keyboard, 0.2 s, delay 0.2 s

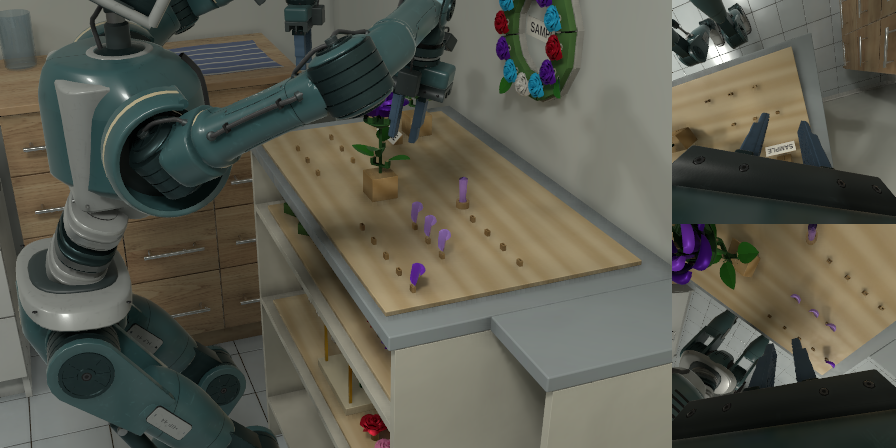R 99 511 1335, -16 98 8, 91 18 -37, 23. L -76 534 1815, 1 100 0, 19 0 98, 41. Base. Camera 713, -1 45 89, 100 2 0

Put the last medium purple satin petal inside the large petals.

R> d4 f27 s45 q10
